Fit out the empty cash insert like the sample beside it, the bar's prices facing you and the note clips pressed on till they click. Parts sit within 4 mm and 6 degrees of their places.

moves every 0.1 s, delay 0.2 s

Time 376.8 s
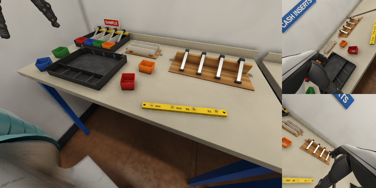C546 R550499304500600500559500581096t515488623i521606624m504606625e573482230 L426521331500600500441500419096t515512623i521394624m504394625e380534295

hold
R499498499 L500498500
R499492499e501500505 L499493499e499493499
R499485498e501498508 L499486498e497486497
R499479498501500500500e498493507 L499479498e498480498
R499475499e494490506 L499475499501500500500e501477502
R499475500e492488505 L500475500e500477502
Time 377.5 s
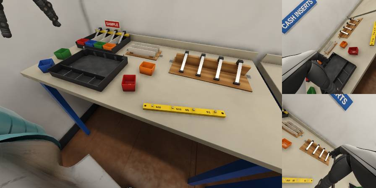C546 R551498305500600500559500581096t515488623i521606624m504606625e574486233 L427521332500600500441500419096t515512623i521394624m504394625e381535297

R500477500e492486503 L500477500e499477500
R500479500500500499500e493485501 L500479499e499478499
R500480500e493485501 L500479500e499479499
R500479500e494485501 L500479501e499479499
R500479500e494484500 L500479500e499479499
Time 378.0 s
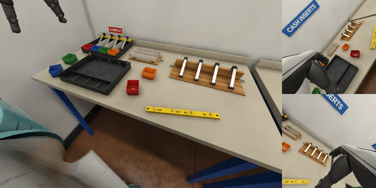C546 R554497310501600501559499581096t515488623i521606624m504606625e574490240 L430519337500600501441501419096t515512623i521394624m504394625e384535302

R501480501e494484500 L500480500e499480499
R501480501e493485501 L500479501e500480500
R501481501e494486501 L501480501e500480500
R500482501e494486501 L501482500e500481500
R500483501e494486501 L501482500e499481499
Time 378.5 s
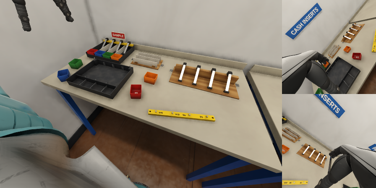C546 R557497314501600501559499581096t515488623i521606624m504606625e574494244 L433520341500600501441501419096t515512623i521394624m504394625e387535306

R501483501500500500500e493488502 L500482501e499480498
R501486501e495491504 L500485501499500500500e498482497
R501492502499500500500e498495505 L501491502e496486495
Re499500505 Le498495498
hold
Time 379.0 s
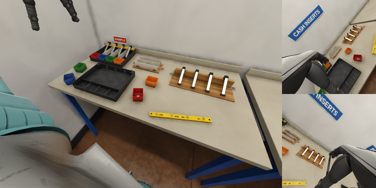C546 R560499318500600500559499581096t515488623i521606624m504606625e573497249 L436521345500600500441500419096t515512623i521394624m504394625e389535309

L500501500
hold
hold
L504504502t500496501i500504501m500504500
L511510506500499500500t500490501i500510501m500510500
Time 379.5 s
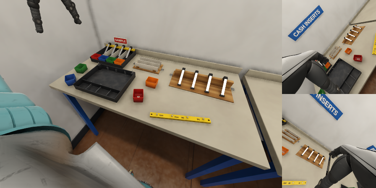C546 R560500319500600500559500581096t515488623i521606624m504606625e573499250 L436522346500600500441500419096t515512623i521394624m504394625e389535309

L519519510t500490501i500512501m500512500
L526526513500498500500t500489500i500510500m500512500
R500500500 L531530515500498500500t500488501i500507501m500503500
L532532516500498500500t500499500i500501500m500501500
L533533517500498500500t500494500i500503500m500503500
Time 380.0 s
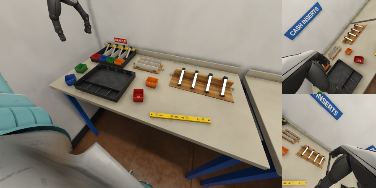C546 R560500319501600500559500581096t515488623i521606624m504606625e573499250 L446531350500600500443500418076t515499624i521408626m504408625e389536309

L533532517500497499500t501480499i500512500m500509500
L533532516t500499500i500499500m500501500
L533532516501498499500t500507500i500496500m500499500
L533533517501498500500i500494499
L533533517500497500500
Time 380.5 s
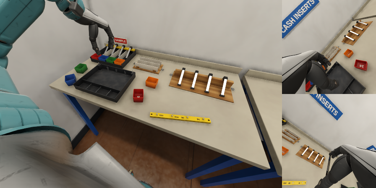C546 R560500319501600500559500581096t515488623i521606624m504606625e573499250 L463549359500600499446499416060t516488625i521414626m504412625e392535312

L533532517
L533532517501498499500e519488515
L532532517501497499500e522483515
L532532517501497500500
L532532518501497500500e530484518
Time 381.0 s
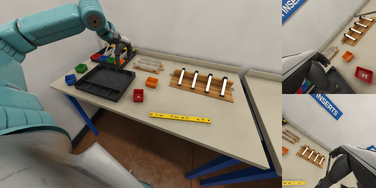C546 R560500319501600500559500581096t515488623i521606624m504606625e573499250 L481567368500600499450499413071t515496625i521410625m504410625e400531320

L533532518e533486518
L533531517500498499500e539486518
L533532517500497499500e543483516
L533532517501497500500e547487515
L533531518501497500500e548493513
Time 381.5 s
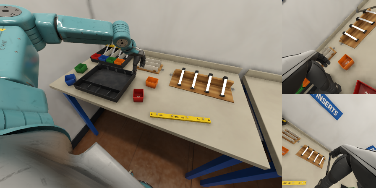C546 R560500319501600500559500581096t515488623i521606624m504606625e573499250 L498584377500600499454499411071t515496625i521410625m504410625e417522329

L532530517
L530528516501498499500
L523522512
L515513508501499500500
L507505504
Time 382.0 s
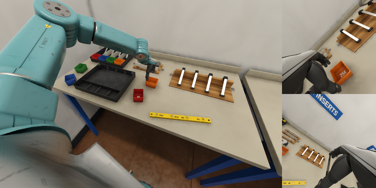C546 R560500319501600500559500581096t515488623i521606624m504606625e573499250 L515600385500600499457499410071t515496625i521410625m504410625e441521336

hold
hold
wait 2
L500503501
L500507500
L500512500
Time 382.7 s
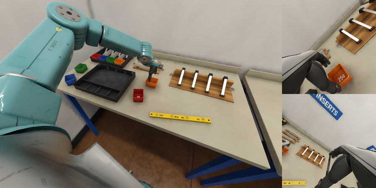C546 R560500319501600500559500581096t515488623i521606624m504606625e573499250 L517603386499600500458500409071t515496625i521410625m504410625e447523337

L501516500i500503500m500503500
L500515500t500497499i500506500m500505500
L500512500m500505500
L500507500t500497500i500506500m500505500
L500502500500499499500t499495500i500505500m500505500
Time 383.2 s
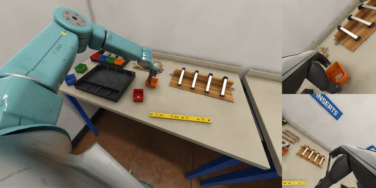C546 R560500319501600500559500581096t515488623i521606624m504606625e573499250 L517609386500600500458500409068t516496625i521413625m504413625e448526338

L500500500t499494500i500505500m500505500
L500500500500500500500t500495500i500505500m500505500
Lt500501500i500500501m500502500
Lt500496500i500502500
Lt501491500i500504500
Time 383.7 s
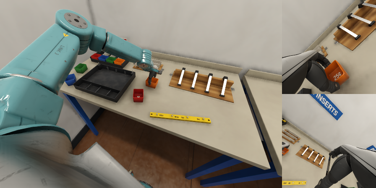C546 R560500319501600500559500581096t515488623i521606624m504606625e573499250 L518610386500600500459500409056t515491624i521420625m504420626e449527338

Lt501487499i500507499m500502499
Lm500503499
Lt500488499i500508499m500505499
L500499500t500489499
L499494499
L497487498
L489475495
L479466491
L468466486500499500500
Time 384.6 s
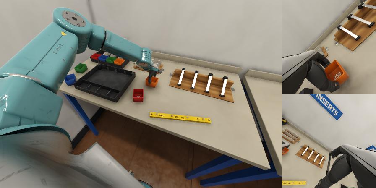C546 R560500319501600500559500581096t515488623i521606624m504606625e573499250 L517608386500600500458500409054t515489624i521421625m504420625e447526337

L460472482
L455482480
L451492478499499501500
L450498477e444517478
L450500477e445527474
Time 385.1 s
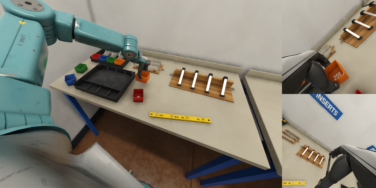C546 R560500319500600500559500581096t515488623i521606624m504606625e573499250 L500593378501600501459501409054t515489624i521421625m504420625e425518332

L450500478500499500500e445538468
L451501478e449550463
L453505478499499501500e458558458
L457510480499499501500e469557458
L468510485
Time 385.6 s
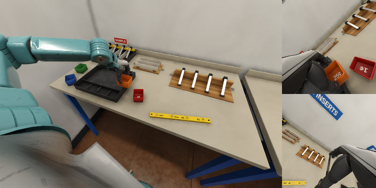C546 R560500319500600500559500581096t515488623i521606624m504606625e573499250 L473592367501600501461501408054t515489624i521421625m504420625e395536316

L478508491
L489504496
hold
hold
hold
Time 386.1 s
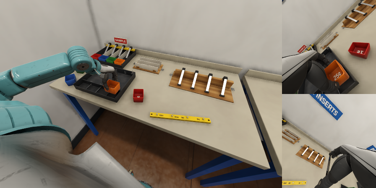C546 R560500319500600500559500581096t515488623i521606624m504606625e573499250 L458596360500600500461500408054t515489624i521421625m504420625e386556300

L499507498
L499514497500499500500
L499518498
L499518499
L500519500
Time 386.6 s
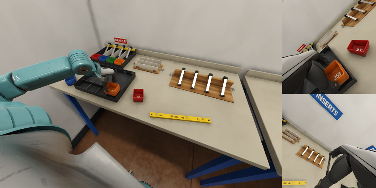C546 R560500319501600500559500581096t515488623i521606624m504606625e573499250 L458600359500600500462500407054t515489624i521421625m504420625e385556300

L500518500
L500513500
L500508500
L500504500
hold
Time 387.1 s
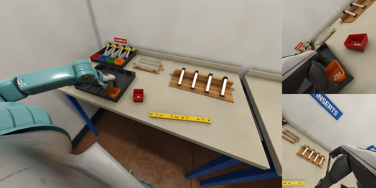C546 R560500319501600500559500581096t515488623i521606624m504606625e573499250 L458609359500600500462500407054t515489624i521421625m504420625e385557299

hold
L500501500t501491500i499505500m500503500
Lt500497500i500502500m500501500
L500500500t500501500i500499500m500499500
Lt500501500i500499500m500498500
Lt500501500i500498500m500497500
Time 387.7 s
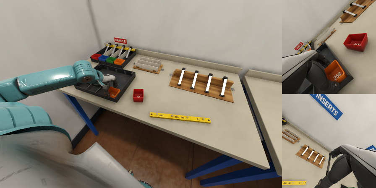C546 R560500319501600500559500581096t515488623i521606624m504606625e573499251 L458609359500600500462500407055t515490624i521421626m504420625e385558299

Lt500502500i500497500m500497500
Lt500505500i500493500m500493500
Lt500504500i500493500m500492500
Lt500502500m500495500
hold
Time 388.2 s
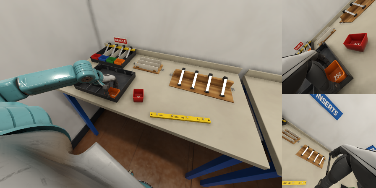C546 R560500319501600500559500581096t515488623i521606624m504606625e573499250 L458609359500600500462500407063t515494624i521416626m504416625e385557299

L503491501t500499500
L507480502500501500500t500498500i500501500m500502500
L519478506500502500500t500492500i500507500m500507500
L533484510500504500500t500488500i500511500m500512500
L544491515500505500500t500488500i500511500m500512500
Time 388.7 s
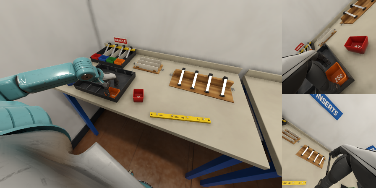C546 R560500319501600500559500581096t515488623i521606624m504606625e573499250 L459605359500600500462500408068t515495624i521412626m504411625e386556301

R501500500500500501500 L550496517500505500500t500489500i500512500m500512500e547428550
L553499517500506500500t500490500i500513500m500512500e557443543
L556501516499507500500t500491500i500512500m500511500e562462536
L555501517500506499500t500491500i500506500m500505500
L555501517500506499500t500497500i500504500m500504500
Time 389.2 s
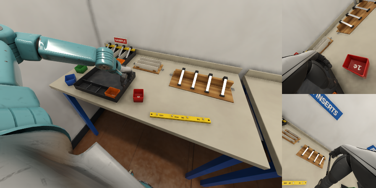C546 R560500319500600500559500581096t515488623i521606624m504606625e573499250 L482600367499600500454500411035t515479624i521429626m504429625e405526323

L553500517500506499500t500496500
L551499516500506499500t500498499i500503499
L540500512501505499500t500499500i500500499
L526500508t500499500
L512500505i500499500
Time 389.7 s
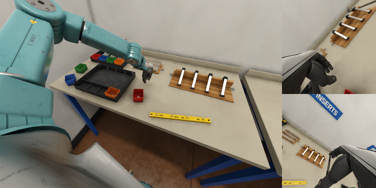C546 R560500319500600500559500581096t515488623i521606624m504606625e573499250 L511600375499600499444499417019t515471624i521437626m504437625e436517334

L504499502500501500500
hold
hold
hold
B505500503
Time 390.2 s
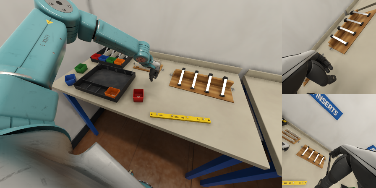C546 R560500319500600500559500581096t515488623i521606624m504606625e573499250 L518600378500600500442499419018t515470624i521437625m504437625e444517335

B516501509
B530501515
L501503503 B542502521
B550502527
B556503530
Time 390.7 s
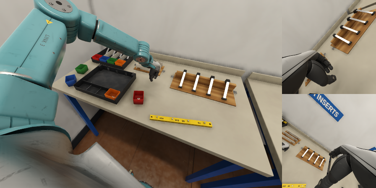C546 R560500318500600500559500581096t515488623i521606624m504606625e573499251 L518600378500600500442500419018t515470624i521437625m504437625e444518336

B560503532
B560503532
B556503530
B550503527
B541502522
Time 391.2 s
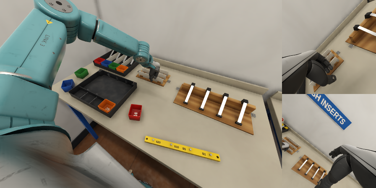C546 R560500319500600500559500581096t515488623i521606624m504606625e573499250 L518600378500600500442499419018t515470624i521437625m504437625e443518335

B530502516
B518501510
hold
hold
hold
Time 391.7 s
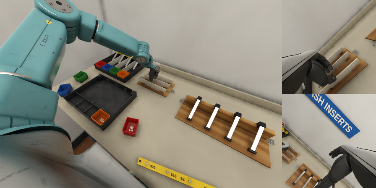C547 R560500319500600499559501581096t515488623i521606624m504606625e572499250 L518601377499600499442499419018t515470624i521437625m504437625e443517335

hold
hold
hold
hold
R500500500
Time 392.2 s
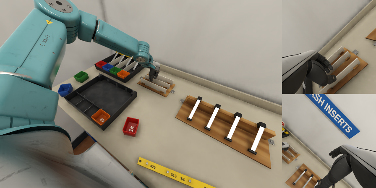C546 R560500319500600500559500581096t515488623i521606624m504606625e573499250 L518601378500600500442499419018t515470624i521437625m504437625e443518335

hold
hold
L500513499
L500525498t500497500i500501500m500503500
L500527499t500495500i500503500m500505500
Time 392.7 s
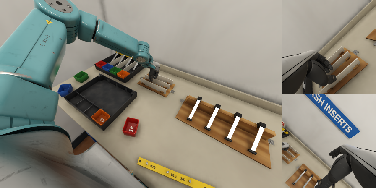C546 R561500319500600500559500581096t515488623i521606624m504606625e573499250 L518600378500600500442499419018t515470624i521437625m504437625e443518335

L500520500t500495500i500503500m500505500
L499512500t500495500i500504500m500505500
L500506500t500496500i500504500m500505500
L500503500t500496500i500504500m500505500
Lt500496500i500504500m500505500
